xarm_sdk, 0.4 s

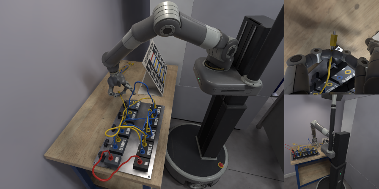R 644 9 61, -6 -3 -100, -87 -49 7, 0, tips 0 -11 158, 30 94 176, 0 9 161, -30 94 176. Base. Camera 430 793 747, 6 -76 -65, -100 -6 -2
arm.set_servo_cartesian([644.2, 9.1, 60.6, 176.0, 0.1, -60.6])
arm.set_gripper_position(0)
arm.move_thumb(0.0, -11.5, 157.9)
arm.move_index(30.3, 94.5, 176.2)
arm.move_middle(0.0, 8.8, 160.7)
arm.move_ring(-30.3, 94.4, 176.0)
base.move(0.0, 0.0, 0.0)

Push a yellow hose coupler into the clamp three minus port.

arm.set_servo_cartesian([614.0, 64.8, 94.6, 175.8, 24.5, -55.4])
arm.move_thumb(0.0, 3.2, 148.4)
arm.move_index(30.3, 94.0, 175.9)
arm.move_middle(0.0, -14.8, 143.5)
arm.move_ring(-30.3, 94.6, 175.8)
base.move(0.1, 0.0, 0.0)
